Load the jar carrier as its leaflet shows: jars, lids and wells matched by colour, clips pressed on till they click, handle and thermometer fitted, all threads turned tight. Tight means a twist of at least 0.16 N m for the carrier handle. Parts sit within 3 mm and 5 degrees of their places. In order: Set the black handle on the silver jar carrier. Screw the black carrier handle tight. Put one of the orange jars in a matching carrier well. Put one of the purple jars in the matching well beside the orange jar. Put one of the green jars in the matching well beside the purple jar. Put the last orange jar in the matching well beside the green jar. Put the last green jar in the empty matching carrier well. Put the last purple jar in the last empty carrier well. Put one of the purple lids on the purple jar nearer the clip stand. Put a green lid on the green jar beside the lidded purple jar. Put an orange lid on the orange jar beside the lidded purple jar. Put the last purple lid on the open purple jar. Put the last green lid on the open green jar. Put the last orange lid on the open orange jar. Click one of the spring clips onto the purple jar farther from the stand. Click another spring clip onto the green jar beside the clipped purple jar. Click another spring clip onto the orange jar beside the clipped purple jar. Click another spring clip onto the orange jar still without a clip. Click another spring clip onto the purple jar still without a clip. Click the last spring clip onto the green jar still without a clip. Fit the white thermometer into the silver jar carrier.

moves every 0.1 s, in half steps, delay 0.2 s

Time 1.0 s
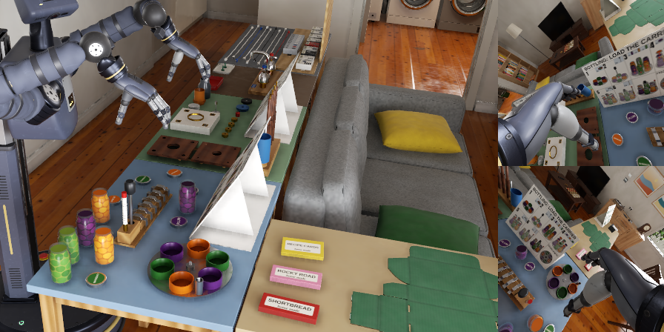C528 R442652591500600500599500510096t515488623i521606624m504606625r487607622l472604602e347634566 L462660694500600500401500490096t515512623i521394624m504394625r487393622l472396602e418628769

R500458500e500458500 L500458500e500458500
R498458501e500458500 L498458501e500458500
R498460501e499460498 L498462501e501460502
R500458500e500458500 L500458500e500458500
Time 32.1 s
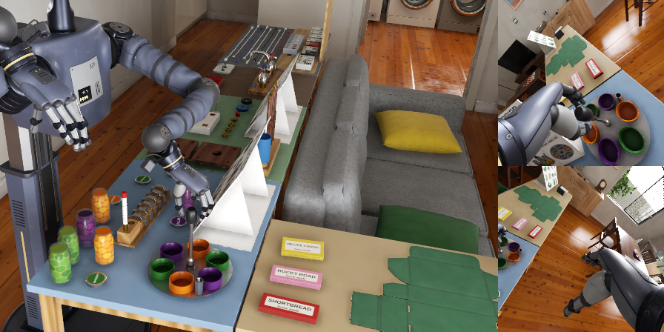C528 R417623502500600500593500464096t515488623i521606624m504606625r487607622l472604602e321604523 L476710571500600499403500525038t515480624i524427625m506427625r490460566l479461560e477659655

L500500500500434500500e468510446
L498502501500424500500t500496500m500505500e465498439
L500500500502436499500t500501500i500504500m500505500e469490448
L500498500502456499500m500505500e477490464
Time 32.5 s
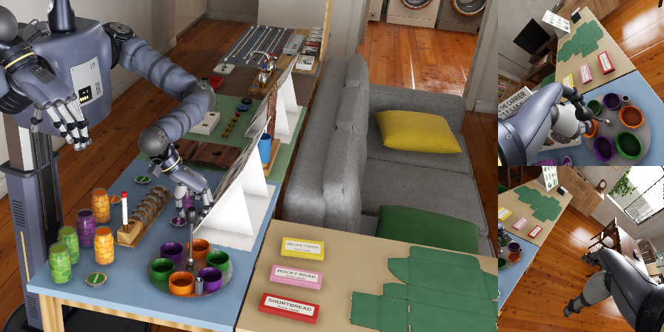C528 R417623502500600500593500464096t515488623i521606624m504606625r487607622l472604602e321604523 L476711571500600499400500494031t515477624i524431625m506432625r490460566l479461560e474660650

L501500502500474500500i500504500m500502500
L501500502500496500500i500504500m500500499e500490496
L498500501500516500500
L500500500500540500500t500497500i500499500m500502500
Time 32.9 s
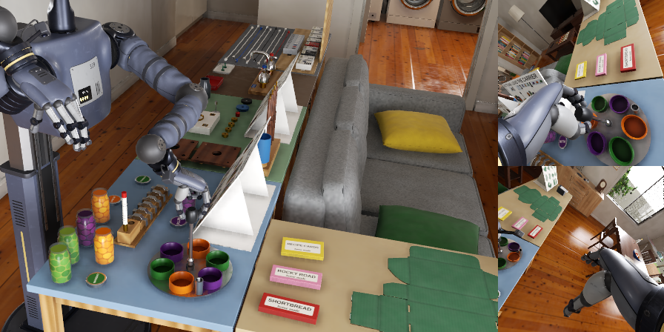C528 R417623502500600500593500464096t515488623i521606624m504606625r487607622l472604602e321604523 L477711571500600500406500466029t515479624i524435625m507435626r490460566l479461560e469659642

L500500500500564500500t500492499i499502499m500505499r500500499l500500499
L500500500500588500500t501489498i499504499m499506499r500500497l501500497
L500500500500604500500t500493499i500503500m500504499e546496585
L500498500498612501500t500492498i500503499m500505498r500500497
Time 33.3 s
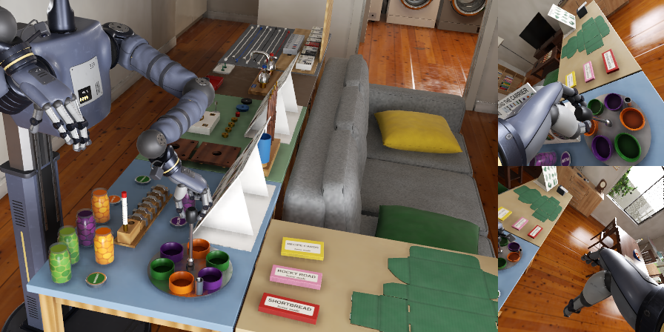C528 R417624502500600500593500464096t515488623i521606624m504606625r487607622l472604602e321604523 L476711571500600500400500502027t515477624i523435625m507435625r490460565l478461559e474656647

L500498500499614503500t499491498i500504499r500500497l501500497
L498500501500606500500t499489498m500506498e529476574
L499498503498598501500t499488497i499506498m500507497r500500497
L499498503498590501500t499487497i499507498r500499497l500500498
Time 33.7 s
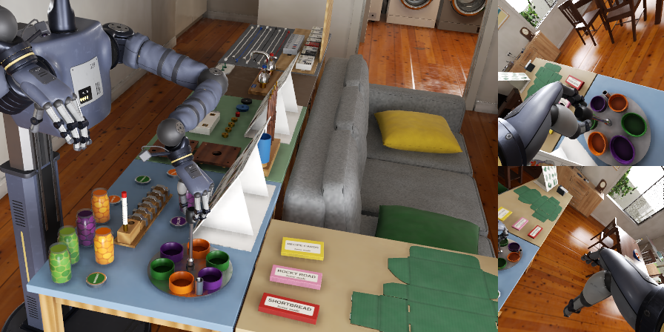C528 R417623502500600500593500464096t515488623i521606624m504606625r487607622l472604602e321604523 L476711571500600501441499581026t516476624i524435625m506436625r490460561l479461555e484653668

L501498502498580501500t499487497m499509497l500500498
L501498502499572503500r500499498
L501498502499568503500r500499498l500499498
L501498502500570500500
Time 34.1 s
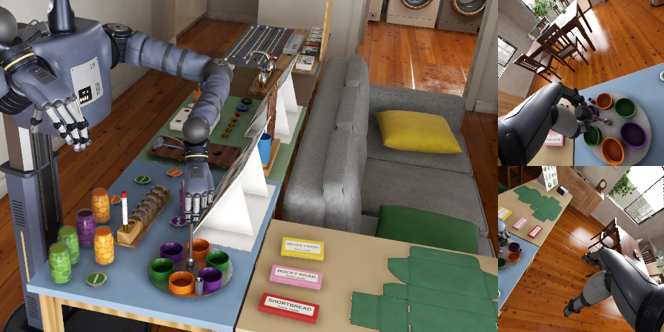C528 R417623502500600500593500464096t515488623i521606624m504606625r487607622l472604602e321604523 L476711571500600500499500600025t516475624i524435625m506435625r490459558l479461553e486649674

L501498502500572500500
L501498502501574502500t499488497r499499499l500499499e487518460
L503498501501584502500
L503498501501596502500
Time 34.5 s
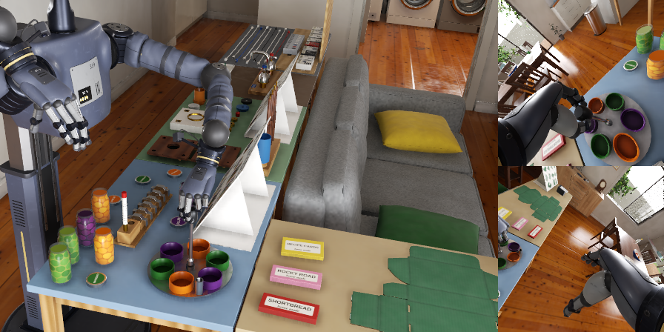C528 R417623502500600500593500464096t515488623i521606624m504606625r487607622l472604602e321604523 L476711571501600500544500590025t516475624i524435625m506435626r490459557l479460551e485652671

L501498502501600502500
L501500502502600499500
L501498502502586499500
L501498502503546501500
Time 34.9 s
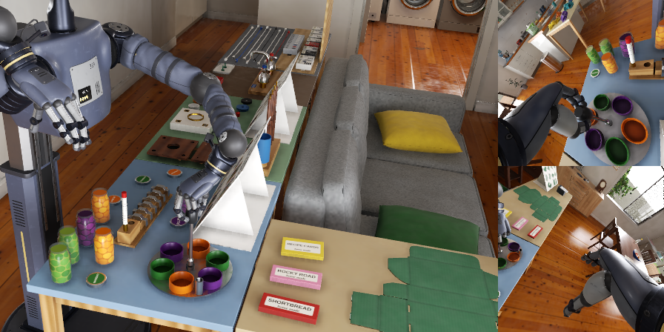C528 R417623502500600500593500464096t515488623i521606624m504606625r487607622l472604602e321604523 L476711571500600499592500540025t516475624i524435625m506435626r490458556l478459551e479655655

L501498502503514501500
hold
Lt498488497r500499500l500499500
Lt499493498i499504499m500505498
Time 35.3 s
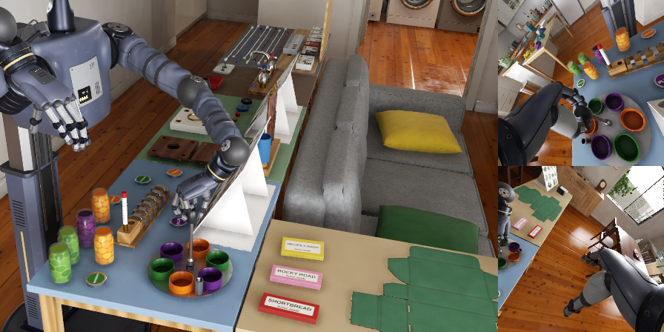C528 R417623502500600500593500464096t515488623i521606624m504606625r487607622l472604602e321604523 L476711571500600500599500510025t516475624i524435625m506436626r490458556l478459551e470653641

L501498502500496500500t500499500i500501500m500501500r500501500l500501500
L503500501500480500500t501501500i500499500m500499500r500501500l500501500e520498524
L503500501500444500500t501502500i500497500m500498500
L503500501500412500500t500503500i500496500m500497500
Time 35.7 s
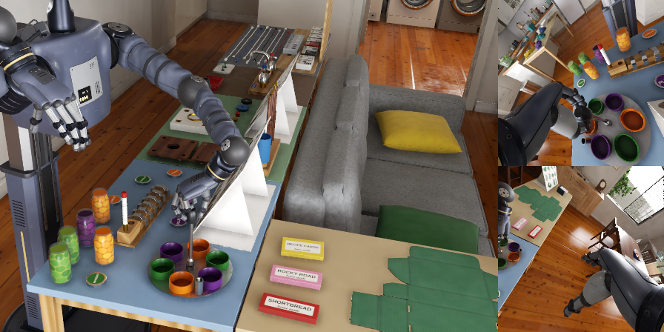C528 R417624502500600500593500464096t515488623i521606624m504606625r487607622l472604602e321604523 L476711571500600500599500516027t516476624i524434625m506434626r490458556l478459551e472653643

L501500504500398500500t500504500i500495500m500493500r500500501l501500501e553506612
L501498502498398501500t499502500i500495500m500493499r500501504l501502503
L498498501498408501500i499497500m500496499r500499505l501501505e532470576
L497498499499418503500r500501506l500501503
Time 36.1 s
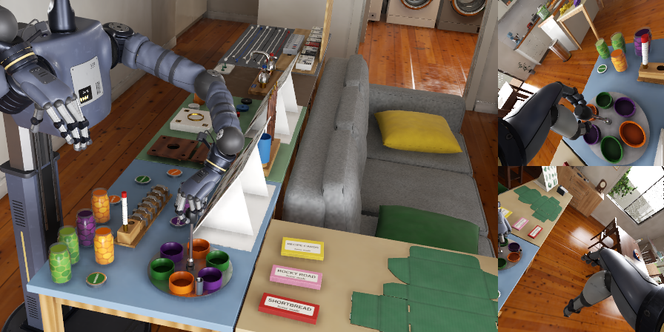C528 R417623502500600500593500464096t515488623i521606624m504606625r487607622l472604602e321604523 L477711571501600501572499570035t516479624i524429625m506429626r490459557l478459551e481654660

L497500499499426503500l500500502e515452528
L498500501498432501500r500501504l500500502e510460520
L498500501498434501500r500500502e504494516
L498500501500430500500r500500502e497538508
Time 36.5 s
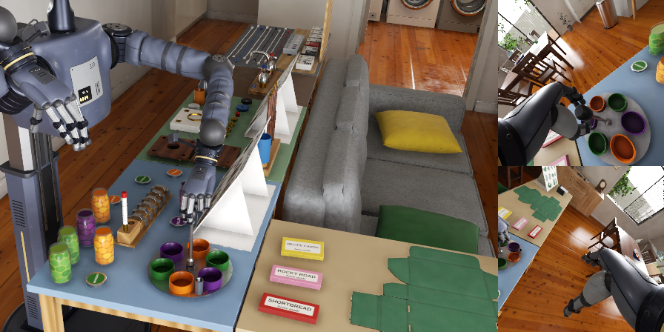C528 R417623502500600500593500464096t515488623i521606624m504606625r487607622l472604602e321604523 L476711571500600501520499598038t515480624i523427625m506427625r490460563l478461556e486646671

L500500500500418500500r500500502l501500502e490556497
L502500499500408500500
L502498499500400500500
L502500499500396500500l500500501
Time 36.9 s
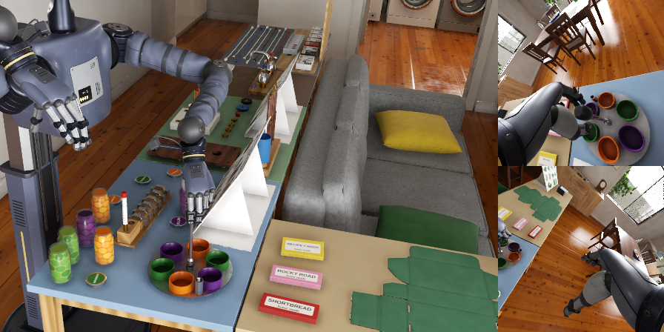C528 R417623502500600500593500464096t515488623i521606624m504606625r487607622l472604602e321604523 L476711572500600500464500593038t515480624i523427625m506427625r490460566l479461558e486651673

L499500498502394499500
L500500500502400499500e463518418
L499500503502436499500
hold
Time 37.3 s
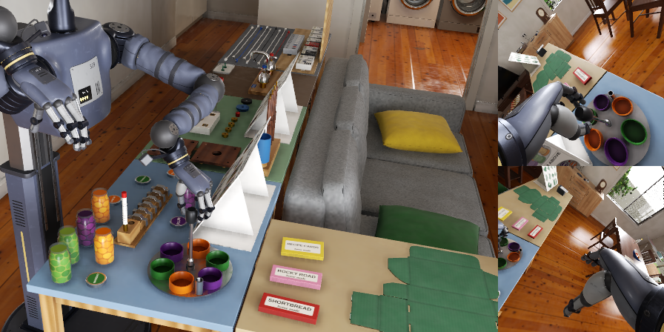C528 R417623502500600500593500464096t515488623i521606624m504606625r487607622l472604602e321604523 L476711571499600499409500542038t515480624i523427625m506427625r490460566l479461559e481658662

L499500503502496499500
hold
L501500502502494499500t500496500i500504500m501504500
L500502500502460499500i500505500
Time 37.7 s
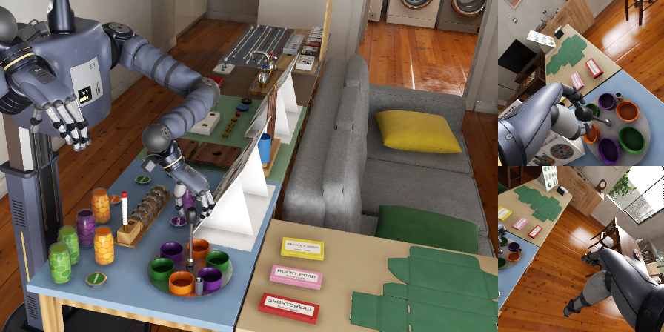C528 R417623502500600500593500464096t515488623i521606624m504606625r487607622l472604602e321604523 L476711571500600499403500525038t515480624i523427625m506427625r490460566l478461559e478659655

L500502500501426502500t500496500i500505500m500505500
L499500498500426500500t500501500i500505500m500505500e464498441
L500500500502442499500i500505500m500505500
L501498502500462500500i500505500m500505500
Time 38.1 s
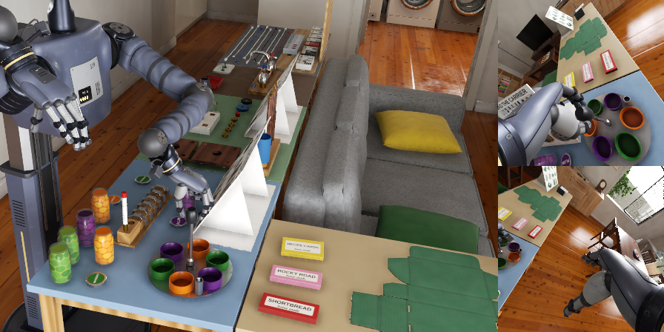C528 R417623502500600500593500464096t515488623i521606624m504606625r487607622l472604602e321604523 L476711572499600500401499489031t515477624i523432625m506431625r490460566l478461559e473661649

L499500503500480500500i500505500m500505500
L499500503500502500500t500497500i500502500m500501500
L498500501500522500500t501490498i499504498m500503498r500500498l500500499
L498500501500548500500t501484497i499506498m499505497r500500497l501500497
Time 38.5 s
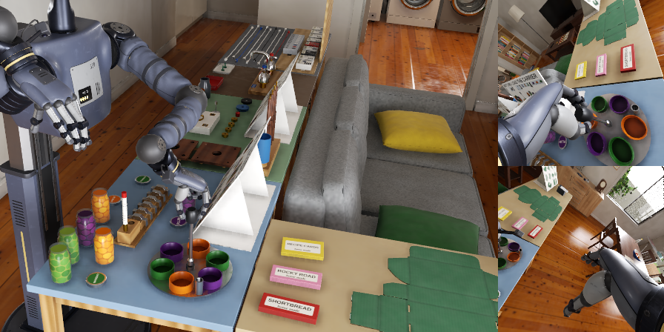C528 R417623502500600500593500464096t515488623i521606624m504606625r487607622l472604602e321604523 L477711571500600500406500466028t515479624i524436626m507436626r490460566l478461559e469660642

L500500500500572500500t501484496i499508497m499507497
L500500500500592500500i499510497m500508497r500500497e549476569
L500500500500606500500t500487498i499509498m500507498r500500497l501500498
L500500500501614502500t500486497l500500498
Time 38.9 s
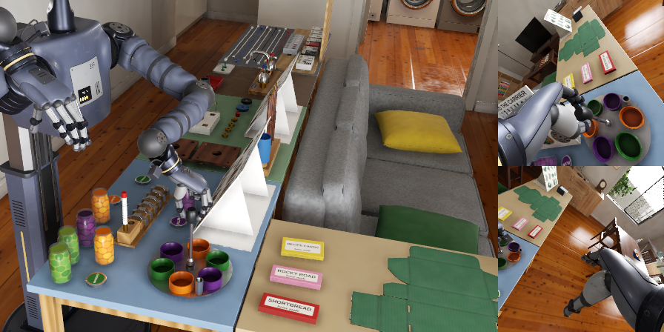C528 R417623502500600500593500464096t515488623i521606624m504606625r487607622l472604602e321604523 L476711571500600500400500508025t516476624i524436625m506436625r490460564l479461557e474659649

L498500501501614502500t500485497r500500497l500500498e536478587
L499500503498604501500i498509497m500507497l500500498
L499500503498596501500r500499497l500499498e519474555
L499500503498588501500
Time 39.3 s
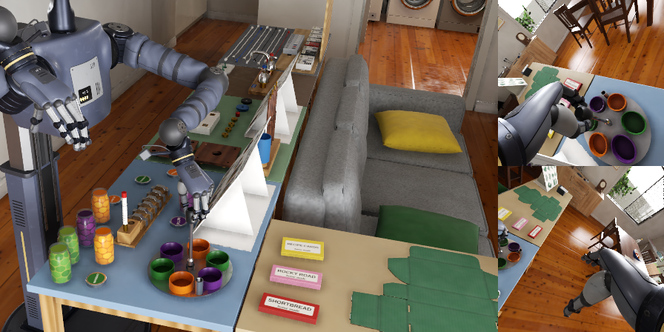C528 R417623502500600500593500464096t515488623i521606624m504606625r487607622l472604602e321604523 L476711571500600501439499579025t516475624i524436626m506436625r490460560l479461554e483654666

L501500502499576503500
L501500502499570503500t499487497i499510497r500499498l500499498
L501498502500570500500
L501498502500570500500
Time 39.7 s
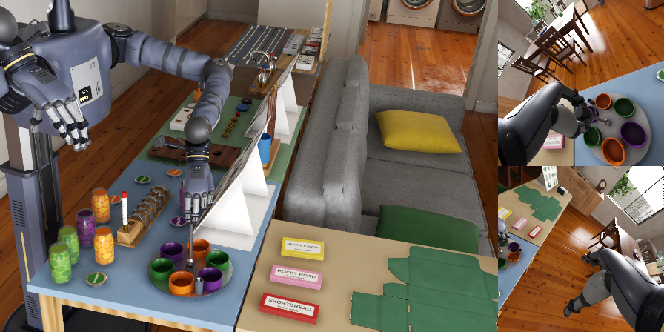C528 R417624502500600500593500464096t515488623i521606624m504606625r487607622l472604602e321604523 L476711571500600501496500600025t516475624i523436626m506436625r490459558l479460553e486649673

L501500504501570502500r499499499l500499500
L501500504501572502500e487518460
L501500504500584500500
L503500503500598500500
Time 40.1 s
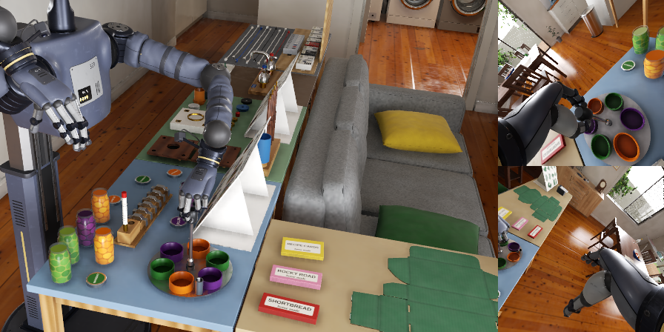C528 R417623502500600500593500464096t515488623i521606624m504606625r487607622l472604602e321604523 L476711571500600500547499588025t515475624i524436626m506435625r490458556l478458551e485652670

L503500503501602502500
L503500503501600502500
L501498502501578502500
L501498502503538501500
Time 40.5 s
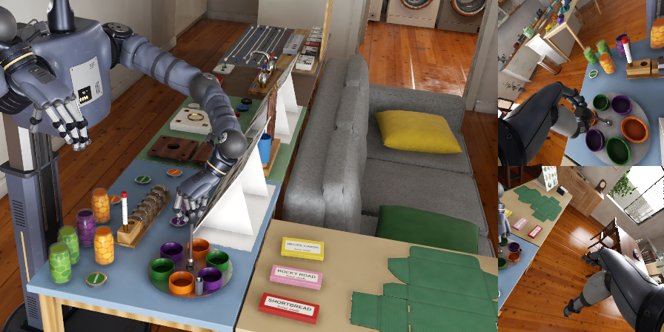C528 R417623502500600500593500464096t515488623i521606624m504606625r487607622l472604602e321604523 L476711571500600499596500527025t515475624i524436626m506435625r490458556l478458551e475654647

L501498504502510499500
hold
Lt499491498i499508498m500506498r500499499
Lt500490498m500507498
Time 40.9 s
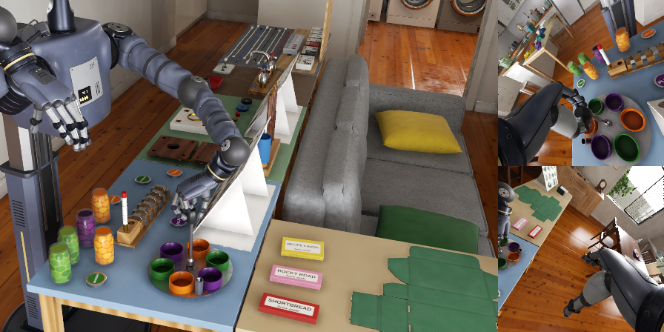C528 R417624502500600500593500464096t515488623i521606624m504606625r487607622l472604602e321604523 L476711571500600499599500510025t515475624i524436626m506435625r490458556l478458551e471653641

L503498501t500495499i499504499m500504499
L503500501500496500500t500499500i499500500m500500499r500501500
L503500501500474500500t500501500i500498500m500499500e524498534
L503500501502436499500t500502500i500497500m500497500
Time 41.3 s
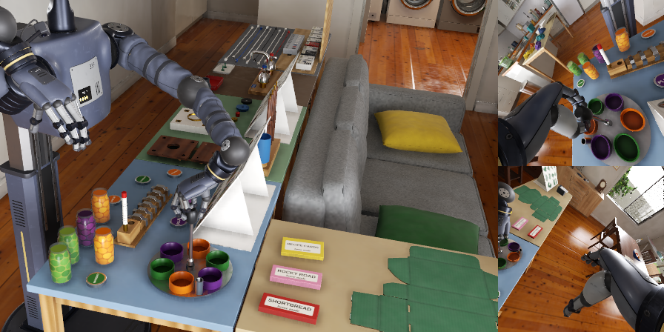C528 R417623502500600500593500464096t515488623i521606624m504606625r487607622l472604602e321604523 L476711571500600500599500511026t514476624i524435626m507435626r490457556l478458551e471653641

L503500501500408500500t500504500i500497500m500497500
L503500501498396501500t500505500i500493500m500494500r500501502l500501501e551506613
L501498502499398503500t501502500i499494499r500501504l501502505
L498498501499410503500t501500500l500501503e529466568
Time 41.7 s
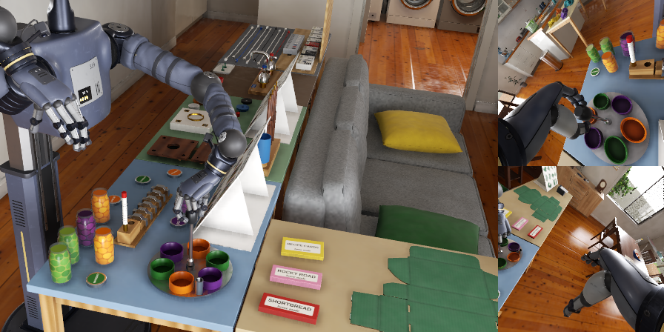C528 R417623502500600500593500464096t515488623i521606624m504606625r487607622l472604602e321605523 L476711571501600501582499558033t514479624i524431626m507431626r490458556l478458551e479654655

L497498499498420501500i500499500r500501506l501502505
L497500499498428501500i500501500l501501504
L498500501498432501500r500500504e508466516
L499500503500434500500r500500502e503500512
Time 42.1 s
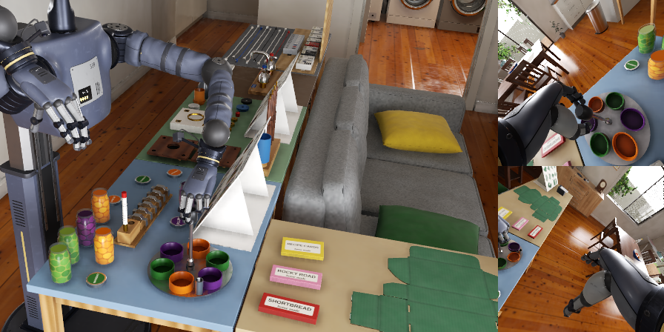C528 R417623502500600500593500464096t515488623i521606624m504606625r487607622l472604602e321605522 L476711571500600501524499597038t515480624i524426625m507427626r490460563l479461557e486646672

L498500501501430502500r500500502l500500501e495546509
L500500500500416500500l500500501e490558495
L504500499499404498500
L501498497499398498500
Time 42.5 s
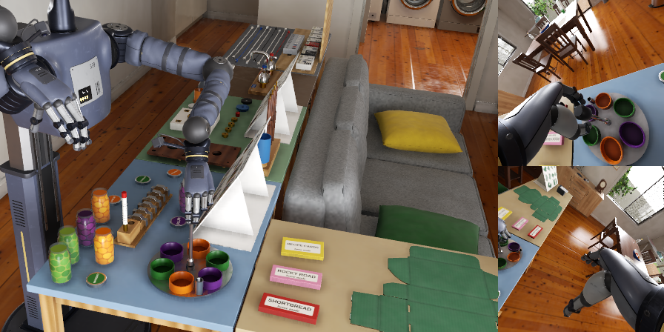C528 R417623502500600500593500464096t515488623i521606624m504606625r487607622l472604602e321605522 L476711572500600501470499595038t515480624i523427625m507427626r490460565l479461559e486651673

L501500497500394500500
L500500500500394500500e467522423
L501500502502408499500
L499500503502446499500
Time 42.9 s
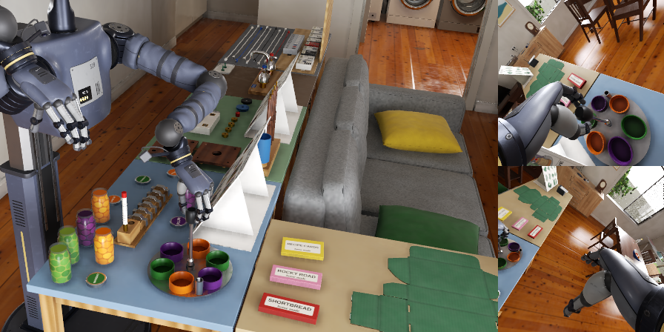C528 R417623502500600500593500464096t515488623i521606624m504606625r487607622l472604602e321605522 L476711571499600499417500555038t515480624i523427625m507427626r490460566l479461559e482657665

hold
hold
L501500502
L500500500502488499500t500495500i500504500m500506500
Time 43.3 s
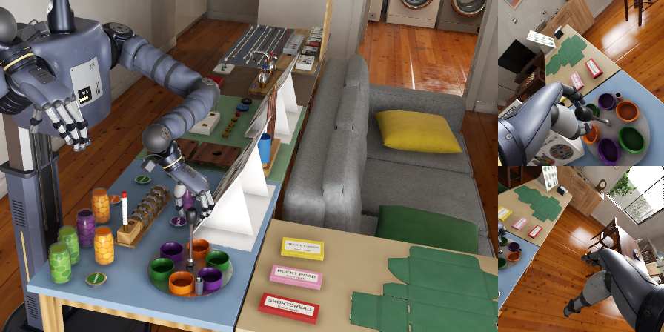C528 R417623502500600500593500464096t515488623i521606624m504606625r487607622l472604602e321605523 L476711571500600499403500525038t515480624i523427625m507427626r490460566l479461559e478659656

L502500499502452499500
L500500500501424502500t500495500i500504500m500506500e461512440
L497500499500428500500t501500500i500504500m500506500e466492440
L500500500502444499500i500504500m500506499
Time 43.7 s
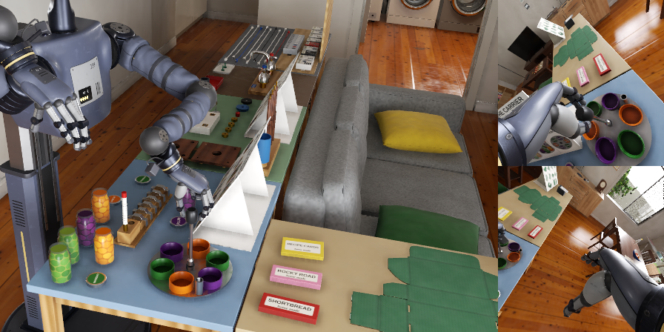C528 R417623502500600500593500464096t515488623i521606624m504606625r487607622l472604602e321605522 L477711572500600500400500502032t514477625i523431625m507432626r490460566l479461559e475660652

L503500501502466499500i500504500m500501499
L501500502500486500500i500504500
L498500501500506500500i500505500
L498500501500526500500t500494499i500501500m499503500
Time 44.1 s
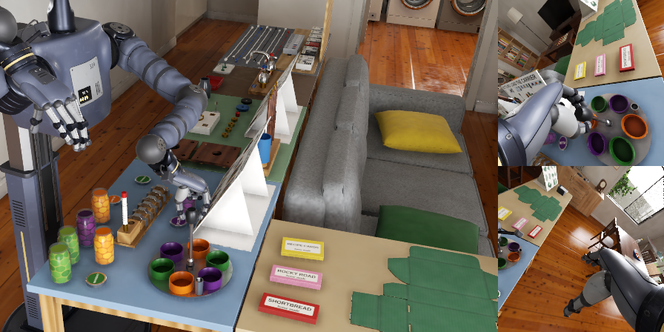C528 R417624502500600500593500464096t515488623i521606624m504606625r487607622l472604602e321605522 L477711571500600500406500467029t515478625i524435625m507435625r490460566l479461559e469660642

L500500500500552500500t500488498i499504499m499505499r500500498l500500498
L500500500500576500500t501483496i499507497m499508497r500500497
L501500502500596500500t500487497i499506498m500506498l501500497
L501500502498608501500r500500497e550478588
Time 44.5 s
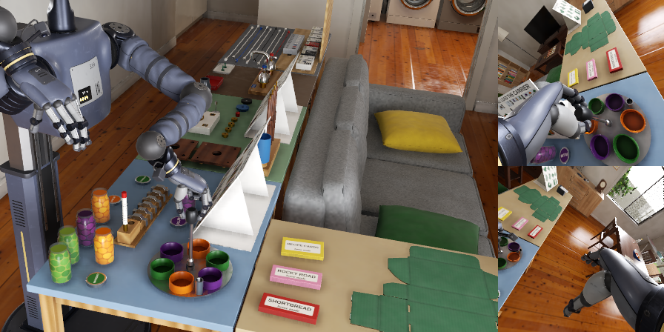C528 R417624502500600500593500464096t515488623i521606624m504606625r487607622l472604602e321605522 L476711571500600500400500494026t516476624i524435626m506435625r490460565l478461558e472659646

L501498502498614501500t499487497i499507498m500506498r500500497l501499498
L501498502500612500500t499485496m500507497l501499498e535470579
L500500500500602500500i499508497r500500497l500500498
L501498502499594503500l500500498
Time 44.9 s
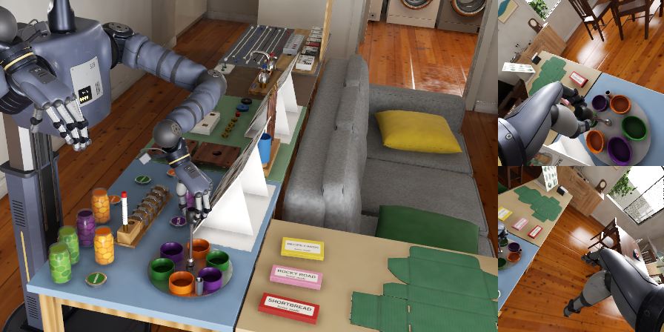C528 R417623502500600500593500464096t515488623i521606624m504606625r487607622l472604602e321605522 L476711571500600500427500568025t516475624i524435625m506436625r490460561l479460556e482655663

L501498502499586503500t498486496r500499497l500500498
L501498502498576501500
L501498502498570501500m500508497r500499498l500499498
L503498501498568501500
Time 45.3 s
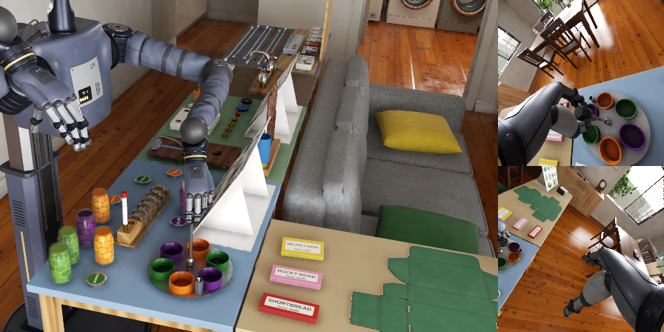C528 R417623502500600500593500464096t515488623i521606624m504606625r487607622l472604602e321605522 L476711571500600501486499599025t516475624i524435625m506435625r490459558l479460553e486650673

L503498501501570502500
L501498502501570502500r500499499l500499499e488520470
L501498502501574502500
L503498501500588500500e476512434
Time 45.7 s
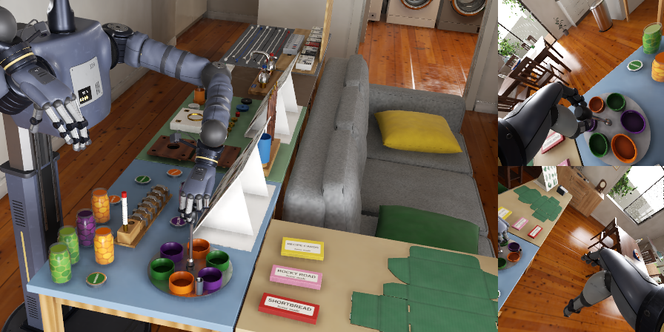C528 R417623502500600500593500464096t515488623i521606624m504606625r487607622l472604602e321605522 L476711571500600500544500590025t516474624i524435625m506435625r490459556l478459551e485653670

L503498501500600500500
L501498502501602502500
L501498502501598502500
L501496502501570502500
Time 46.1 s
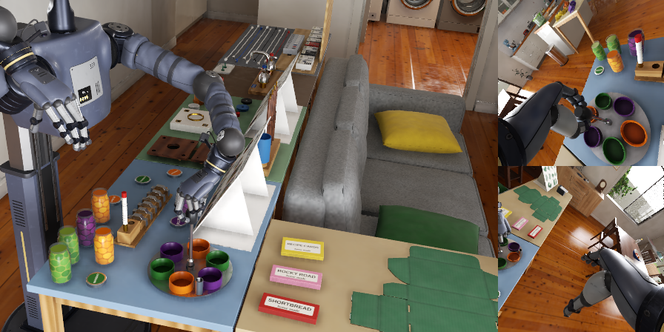C528 R417623502500600500593500464096t515488623i521606624m504606625r487607622l472604602e321605522 L476711571500600499591500540025t516474624i524435625m506435625r490458556l478458551e477654652

L501496502502530499500t498487497i498509498m500509497r499499500
hold
hold
Lt498488497i499508498m500508497
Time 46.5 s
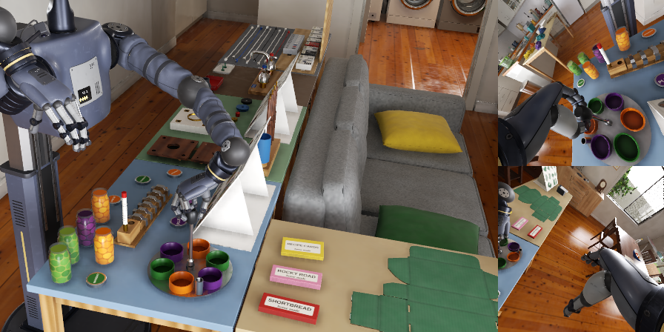C528 R417623502500600500593500464096t515488623i521606624m504606625r487607622l472604602e321605522 L476711571500600499599500510025t515475624i523435625m506435625r490457556l478458551e471653641

L503498501502490499500t500495499i500503499m500504499
L503500501502454499500t501500500i500499500m500499500e537504556
L503500501500418500500t501502500i500498500m500498500
L503498503498400501500t500503500i499497500m500497500e557508613
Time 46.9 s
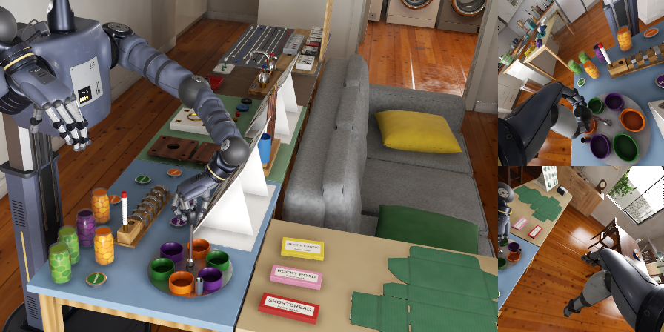C528 R417623502500600500593500464096t515488623i521606624m504606625r487607622l472604602e321605522 L476711571501600500599499517026t515475624i524435625m506435625r490457556l478458551e471653642

Re498494505 L503498501499394503500t500504500i500497500m500497500
L500498500499404503500t500502500i500497500m500497500e534476581
L499498498498416501500
L497500499498422501500e518454534
